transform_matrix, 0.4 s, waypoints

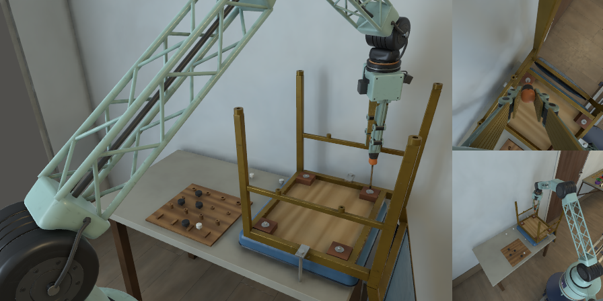R 457 -865 291, 6 -5 -100, -95 32 -7, 32. Base. Camera -447 -189 803, 87 -20 -44, -25 -97 -6
matrix: -0.320 -0.946 0.058 0.457 -0.947 0.317 -0.046 -0.865 0.025 -0.070 -0.997 0.291; gripper: 0.032
base: 0.000 0.000 0.000

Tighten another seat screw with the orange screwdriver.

matrix: 0.315 -0.948 0.041 0.451 -0.947 -0.317 -0.050 -0.866 0.060 -0.023 -0.998 0.290; gripper: 0.000
